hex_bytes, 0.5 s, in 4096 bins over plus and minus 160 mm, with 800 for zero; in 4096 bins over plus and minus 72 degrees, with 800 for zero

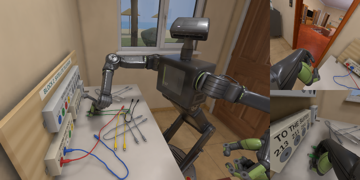R -283 559 733, -49 87 -7, -16 -1 99, 9, tips 18 30 106, 18 65 108, 6 43 74, -10 40 66, -21 39 60. L 236 314 232, -77 57 28, 34 0 94, 11, tips 17 -29 106, 17 -65 108, 6 -44 74, -10 -40 66, -22 -39 59. Base. Camera 574, 1 45 89, 100 -3 0

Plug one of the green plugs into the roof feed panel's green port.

7658098F38048007F5E758008008008008008008008008008008008008008008007FC8057F7800800800E28800800800800800800800800800800800800800800800800800800
